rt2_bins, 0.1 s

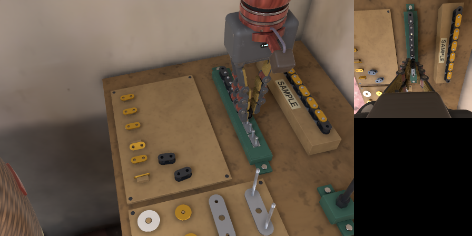R 584 -149 826, 0 0 -100, 90 -43 0, 14. Base. Camera 249 -407 1281, 37 53 -76, 78 -62 -6

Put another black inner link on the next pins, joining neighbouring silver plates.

0 128 128 128 128 129 129 237 128 128 128
